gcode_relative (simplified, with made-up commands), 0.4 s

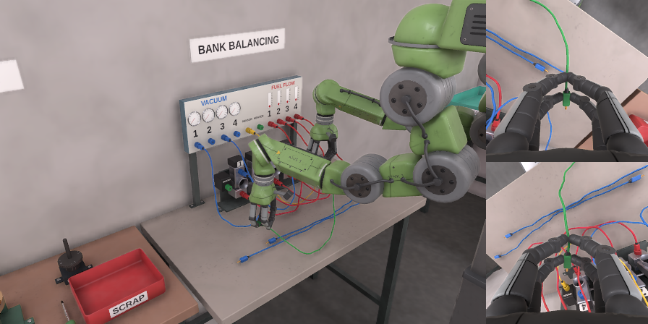R 522 -42 1002, 0 0 -100, 42 91 0, 0, tips 19 -5 147, 18 10 147, -18 12 146, -18 -11 146. L 457 283 909, 0 1 -100, -45 89 1, 0, tips 19 4 147, 18 -5 147, -18 -12 146, -18 11 146. Base. Camera -293 891 1590, 73 -52 -43, -59 -81 -3

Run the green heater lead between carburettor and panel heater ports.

T1 G91 G1 X24.1 Y22.0 Z39.3 A0.0 B-0.3 C15.7 S0.0
T2 G91 G1 X4.1 Y-42.5 Z16.8 A0.2 B0.1 C-14.6 S0.0
